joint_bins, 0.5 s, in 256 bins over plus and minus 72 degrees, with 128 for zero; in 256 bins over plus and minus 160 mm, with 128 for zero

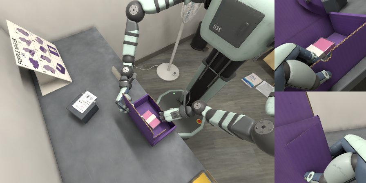R joints 72 31 50 76 -35 -2 -19, 557 -24 919, -2 93 -35, 100 3 1, 7, tips 13 19 104, 17 37 104, 3 40 103, -10 39 102. L joints 80 24 24 112 -37 49 -56, 391 53 824, 5 -43 -90, -99 12 -11, 0, tips 15 -36 103, 18 -45 104, 3 -43 105, -10 -41 100. Torso joints 831. Base. Camera 651 198 1510, -27 -42 -86, -85 53 0

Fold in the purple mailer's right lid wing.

127 130 127 126 126 124 129 68 128 121 129 127 140 129 128 136 128 128 135 128 128 128 128 128 128 128 128 0 128 128 128 128 128 128 128 128 128 128 128 128 128 128 128 128
